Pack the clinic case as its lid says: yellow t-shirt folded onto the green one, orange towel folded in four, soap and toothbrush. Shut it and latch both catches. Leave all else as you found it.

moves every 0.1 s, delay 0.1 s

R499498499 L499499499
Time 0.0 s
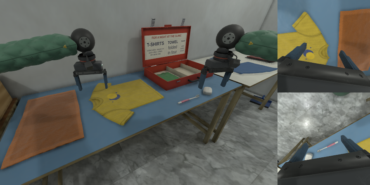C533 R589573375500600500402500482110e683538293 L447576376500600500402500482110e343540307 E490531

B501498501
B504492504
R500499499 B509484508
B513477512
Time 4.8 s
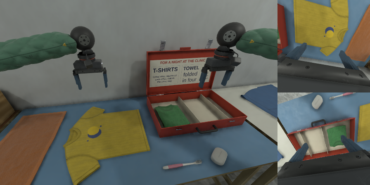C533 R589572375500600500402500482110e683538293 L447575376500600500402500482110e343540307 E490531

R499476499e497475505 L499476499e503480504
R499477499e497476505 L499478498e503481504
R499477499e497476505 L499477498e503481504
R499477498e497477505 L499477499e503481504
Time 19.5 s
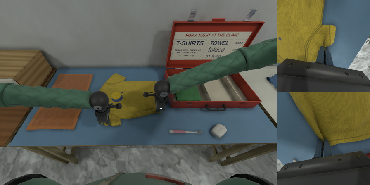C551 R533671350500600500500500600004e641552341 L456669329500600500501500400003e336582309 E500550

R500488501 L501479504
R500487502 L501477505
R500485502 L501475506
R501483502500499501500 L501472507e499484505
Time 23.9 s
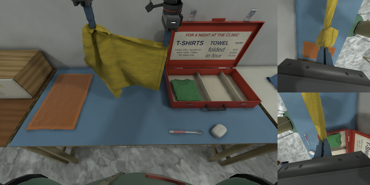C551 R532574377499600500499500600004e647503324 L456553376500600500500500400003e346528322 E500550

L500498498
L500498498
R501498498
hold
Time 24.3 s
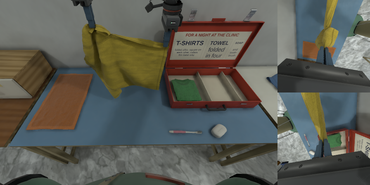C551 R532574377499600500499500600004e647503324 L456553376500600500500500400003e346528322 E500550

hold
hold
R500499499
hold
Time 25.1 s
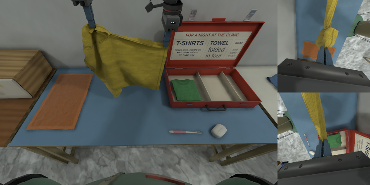C551 R532574377499600500499500600004e647503324 L456553376500600500500500400003e346528322 E500550

hold
hold
hold
hold
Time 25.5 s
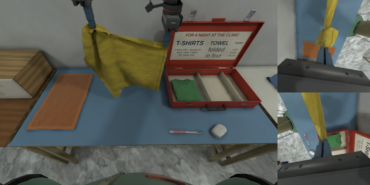C551 R532574377499600500499500600004e647503324 L456553376500600500500500400003e346528322 E500550

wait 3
R502498499500499499500 L502498498500499500500
R503498499 L503498498
R503499501500498500500 L504498497500498500500
R504499502500497500500 L505498495500497500500
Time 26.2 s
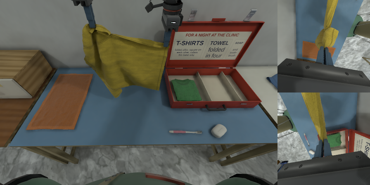C551 R533574377500600500498500600004e647503324 L457553376500600500502500400003e347528322 E500550

R506498503500497500500 L506498494500496500500
R507497505500496500500 L507497494500496500500
R507497506500495500500 L508497493500495500500e506496505
R507496507500494500500 L509496491500494500500
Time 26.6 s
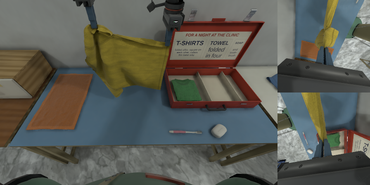C551 R535574380500600500492500600004e648504324 L459552374500600500508500400003e348526323 E500550

R508495507500494500500 L509496490500494500500
R508495508501493500500 L511495490500494500500
R509494509501492500500 L513494489500492500500
R509493510500492500500 L514493488500491500500
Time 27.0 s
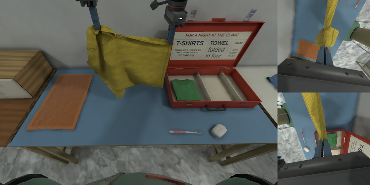C551 R538572384500600500482500598004e650506323 L464551370500600500518500402003e350523325 E500550

R510492511500491500500 L515493488500491500500
R510492512500490500500 L516493487500490500500
R510492512500490500500e497502504 L518493486500490500500
R510493512500490499500 L520492486500489500500
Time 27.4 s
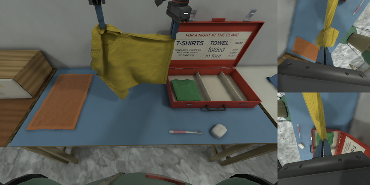C551 R542570389500600500468500595004e651507323 L470549365500600500532500405003e354520327 E500550

R510492514501489499500 L522492485500488499500
R509494514501487500500 L524494484500488499500
R509496515500487500500 L525496484500487500500e518489511
R509498514500487500500 L526498485500487500500
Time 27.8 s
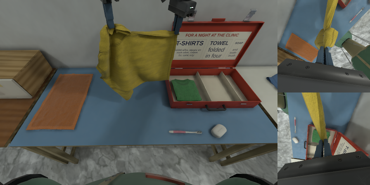C551 R547567396500600500452500588004e651508323 L480547359500600500548500412003e361514331 E500550

R508498514500487500500 L526498486500487500500
R507498513500487500500 L527499485500487500500
R505498513500488500500 L528498486500487500500
R505498512500488500500e493504508 L528498487500487500500
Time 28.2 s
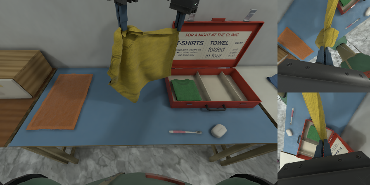C551 R550567402500600500436500576004e650511325 L492547353500600500564500424003e370509336 E500550

R504498511501487500500 L528499487500487499500
R503498510501487500500 L528499487500487499500
R503499511500487500500 L529498488500487500500e529488511
R503498510500487500500 L530498490500487500500
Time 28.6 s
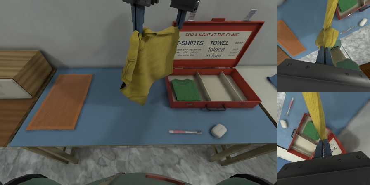C551 R552567407500600500423500564004e649511325 L503547349500600500577500436003e379504340 E500550

R502498509500487499500 L531499490500487499500
R501498508500487499500 L531498490500487499500
R500499507501487500500 L530498491500488500500
R500498507501488500500 L529498492500488500500
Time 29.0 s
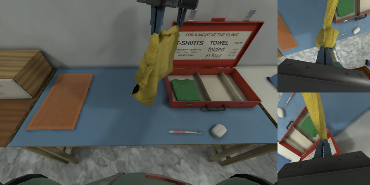C551 R554567412500600500411501546004e648513327 L519546344500600500589500454003e395497344 E500550

R500498506500488500500 L530499493501488500500
R500498504500489500500e492503508 L528499494501489499500
R500498503500490500500 L526498495500489499500
R499498503500490500500 L524498496500490500500e526494504
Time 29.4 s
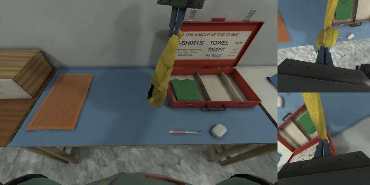C551 R554567415500600500404500529004e646514328 L532547342500600500596500470003e407492346 E500550

R499498502500491500500 L523498496500491500500
R499498501500492500500 L521498497500491499500
R499498501500492500500 L519498497500492499500
R499499501500493500500 L517498498500493500500
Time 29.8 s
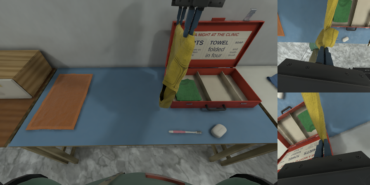C551 R554567416500600500401500516004e646515329 L542546341500600500599500484003e417488346 E500550

R499499500501494500500 L516499498500493500500
R499498500501494500500 L515499498500494500500
R499497499500494499500 L512498498501495500500
R498498499500495499500 L510498498501495500500
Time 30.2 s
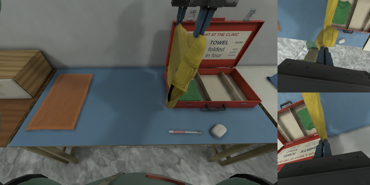C551 R554567417500600500400500506004e646515330 L549546341500600500600500494003e424486346 E500550

R498498499500497500500 L509498498500496499500
R499498499500497500500 L508498499500497499500
R499498499500497500500 L505499499500497500500
R499499499 L503499498
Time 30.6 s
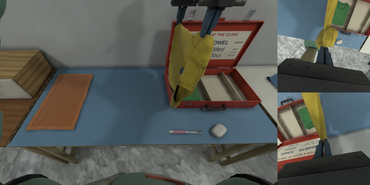C551 R554567417500600500400500501004e645516330 L554546341500600500600500499003e428485346 E500550

L501498498
R499498499
hold
hold
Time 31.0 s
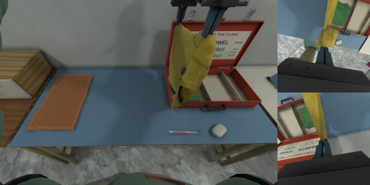C551 R554567417500600500400500500004e645516330 L554546341500600500600500500003e428485346 E500550

hold
hold
R498498499
L498499499
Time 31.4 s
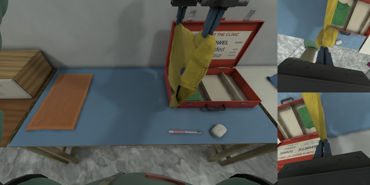C551 R554567417500600500400500500004e645516330 L554546341500600500600500500003e429485346 E500550

hold
hold
hold
hold
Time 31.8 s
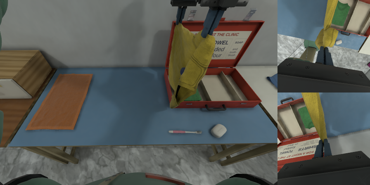C551 R554567417500600500400500500004e645516330 L554546341500600500600500500003e428485346 E500550

hold
hold
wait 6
R496499498 L496500498
R493501498 L493502498
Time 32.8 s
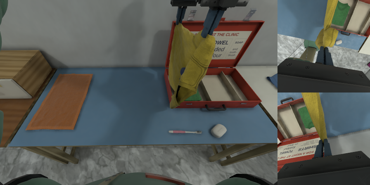C551 R554567417500600500400500500004e645516330 L554546341500600500600500500003e428485346 E500550

R490504499 L490504499
R488507499500499500500e490502509 L488506499500499500500
R486509499e489503510 L486509499
R483510499 L483511498
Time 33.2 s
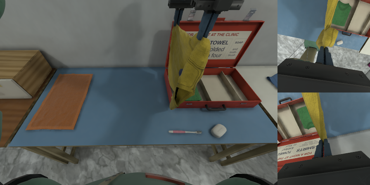C551 R550570417500600500400500499004e642516332 L550549341500600500600500501003e424487347 E500550

R480513498 L479513498
R478515498 L476514498
R474517498 L473516498
R472517499 L471518499
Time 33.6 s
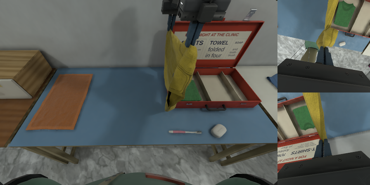C551 R541577417500600500400500499004e637518337 L541556341500600500600500501003e414490347 E500550

R471517499 L470518499
R471518498e477508517 L468518498
R471517498 L468517498
R471517498 L468517498e470515497
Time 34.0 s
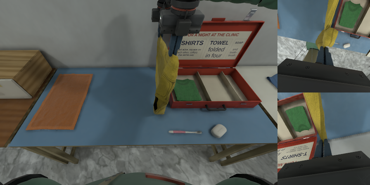C551 R531584417500600500400500499004e632520341 L530564341500600500600500501003e405494346 E500550

R471518499 L468518498e470515496
R471518499 L468519498e469517496
R471517499 L468519499
R471519498 L468519499
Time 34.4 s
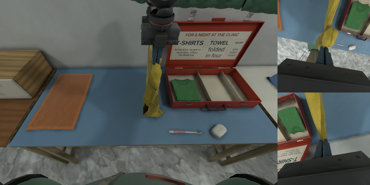C551 R517594417500600500400500499004e621524349 L515574341500600500600500501003e389501343 E500550

R472520498 L469520498
R473520498 L470521498
R474520499 L471521498
R475521499 L471521498
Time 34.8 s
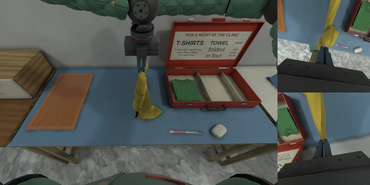C551 R505603417500600500400500499004e612529354 L501583341500600500600500501003e376508339 E500550

R476521499 L472522499e473520491
R476522498 L472523498e474519490
R476522498 L473523499e474519489
R477521499 L473523499e475520488
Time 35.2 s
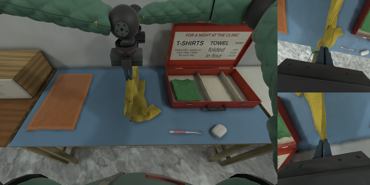C551 R494613417500600500400500499004e603534358 L489594340500600500600500501003e365515334 E500550

R477522499e471515510 L474523499
R478522499e473517509 L474523498
R478522498e474518508 L474524498
R479523498e475520507 L474525499
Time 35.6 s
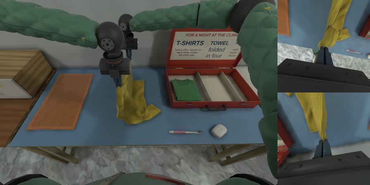C551 R485622417500600500400500499004e595538360 L478603340500600500600500501003e357521329 E500550

R480521499 L475524499
R480523499 L475525498
R481522499501500500500 L476525498
R481522499 L476525499
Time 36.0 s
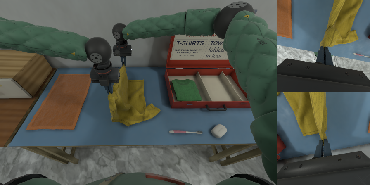C551 R475634417500600500400500499004e584546363 L465616340500600500600500501003e344531320 E500550

R480523499 L476525499e481518483
R481523499 L476525499e483516483
R482522499 L476526499e484517483
R482522499 L476527499e483518482
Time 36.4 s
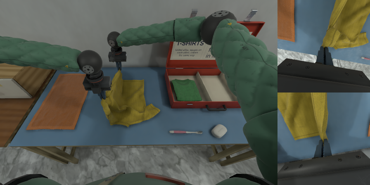C551 R467644417501600500400501499004e577551364 L456627340500600500600500501003e338537314 E500550

R482521498 L476526499e485518482
R483520499 L477526498e486516483
R483519498 L477527498e488514484
R483516499 L477526499
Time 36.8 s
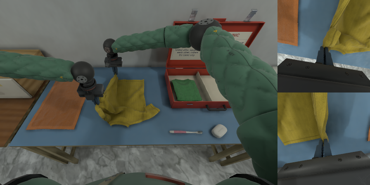C551 R459654417501600500400501499004e568558365 L445639340500600500600500501003e331544306 E500550

R484516499 L478525499
R484515499 L479525499
R486512499 L481523498
R488510499 L483520499
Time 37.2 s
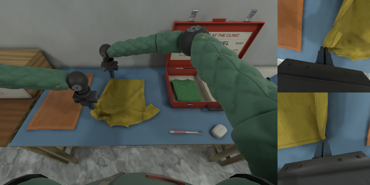C551 R451663417501600500400501499004e558565365 L434653340500600500600500501003e326551296 E500550

R490508499 L485518499e496507493
R492506499 L487515499e497503495
R493505499 L490512499
R494504498 L493509499
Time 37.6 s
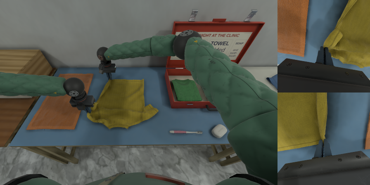C551 R446667417500600500400500499004e554568364 L427661340500600500600500501003e324553293 E500550

R497502499 L494507499
R498501499 L496504499
L499501499
hold
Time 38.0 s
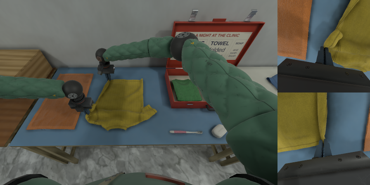C551 R445668417500600500400500499004e552569364 L425664340500600500600500501003e323554291 E500550

hold
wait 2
R502498499
R503498499 L502498499
hold
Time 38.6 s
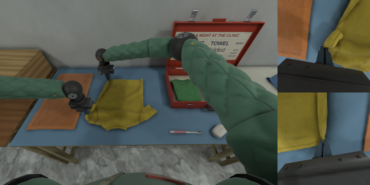C551 R445668417500600500400500499004e552568364 L425664340500600500600500501003e323554292 E500550

L502499499
hold
hold
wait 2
L502496499
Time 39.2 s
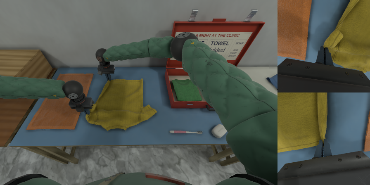C551 R445668417500600500400500499004e552568364 L425664340500600500600500501003e323554292 E500550

L504494499
R501497500 L505492499
L507490498
R502497499 L509488498
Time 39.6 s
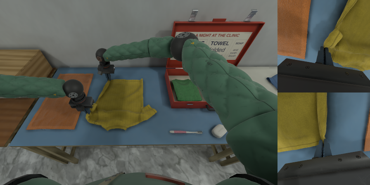C551 R445668417500600500400500499004e552568364 L427661340500600500600500501003e324553293 E500550

L511486499
R502497499500500501500 L514485499
R503497499 L517486498e510495516
R504497500 L519488499e511493519
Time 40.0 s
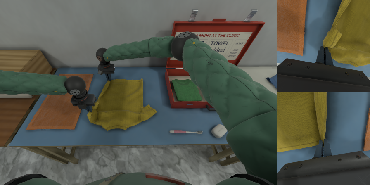C551 R446668417500600500400500499004e554568364 L433656340500600500600500501003e326551297 E500550

R503497500 L521489499
R503497499 L522491499499500500500
R504497498 L523492499
R505497499 L524494499
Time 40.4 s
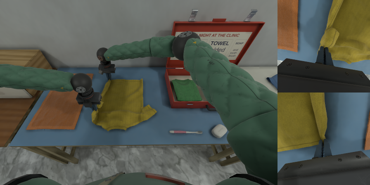C551 R447667417500600500400500499004e554568364 L441652340500600500600500501003e330550303 E500550

R504497499 L524496499
R504498498 L524498499e517501523
R505499498 L524499499e518501523
R505498499 L525501499e520503524
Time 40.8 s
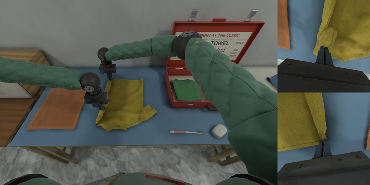C551 R448667417500600500400500499004e556567364 L452652340500600499600500501003e339549316 E500550

R505498499 L525503499e518506522
R505499499 L524505499e518507521
R506500499 L522506499e517507520
R505498499 L521506499e517506518
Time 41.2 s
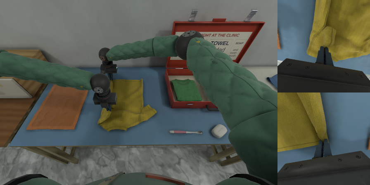C551 R450667417500600500400500499004e558567364 L462654340500600499600500501003e347552325 E500550

R505499499 L520508498
R504500499 L519510498
R504500499 L518512499
R503501499 L513513500
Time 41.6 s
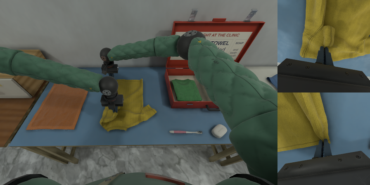C551 R452668417500600500400500499004e559567364 L470659340500600499600500501003e355556332 E500550

R502501499 L508513499
R501501498 L504512498
R501501498 L502511499e504506503
R501501499 L500509499
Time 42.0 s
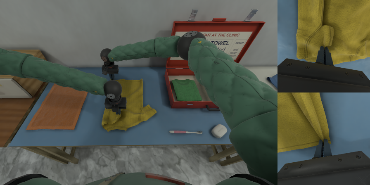C551 R452669416500600500400500499004e559568364 L472665340500600499600500501003e358559334 E500550

R501501499 L500507499
L500506499
R501499499 L501503499501500500500
L501501499
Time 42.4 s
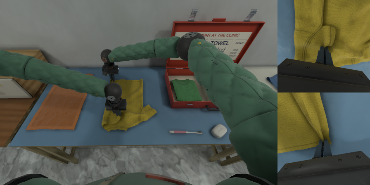C551 R452670416500600500400500499004e559568364 L472668340500600500600500501003e358561334 E500550

hold
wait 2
R502499499500500500509 L502499499500500500510
R504499499500500500513 L503500499500500500514
R505499499 L504500499
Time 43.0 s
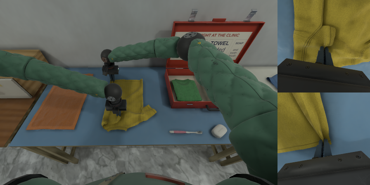C551 R452670417500600500400500499012e560569364 L472669340500600500600500500009e358562335 E500550

R504499499500500500504 L504500499500500500504
R504499499 L504500498
R504499499500500500505 L504500498500500500505
R504499499 L504500499
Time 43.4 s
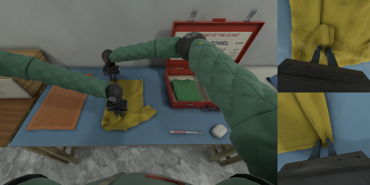C551 R454670416500600500400500499027e561569364 L473669340500600500600500500027e359562335 E500550

R504499499500500500505 L504500499500500500505
R504499499 L504500499
R504499499500500500504 L504499499500500501504
R505498499 L504499499
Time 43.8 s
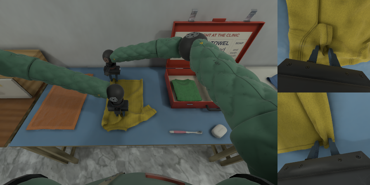C551 R455671416500600500400500499036e562569364 L475670340500600500600500500036e361563336 E500550

R505498499500500500505 L504499499500500500505
R504498499 L504499499
R503498499501500500504 L504499499500500500504
R503498499 L503499499
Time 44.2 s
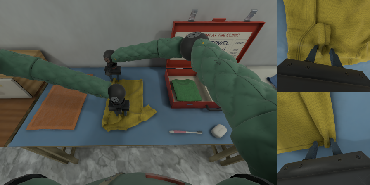C551 R457671416500600500400500499045e563568364 L476670340500600500600500500045e362563337 E500550

R504498499500500500500 L503498499
R503496499 L503496499
R501493499 L502493499
R501488498 L502488499e501493501
